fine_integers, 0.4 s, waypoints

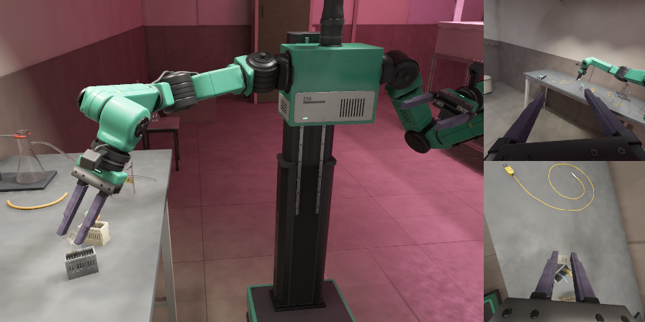R 503 -614 132, 23 -48 -85, -34 -85 39, 24. L 370 109 292, 42 -90 -7, -86 -42 30, 80. Camera 1136 -383 510, -92 11 -37, 12 99 0
50303,-61393,13224,26177,-3937,4257,2431,36974,10903,29222,16559,-7302,12655,8000

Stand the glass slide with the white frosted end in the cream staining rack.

47024,-61006,16653,26728,1537,1119,2181,36966,10918,29215,16547,-7303,12660,8000
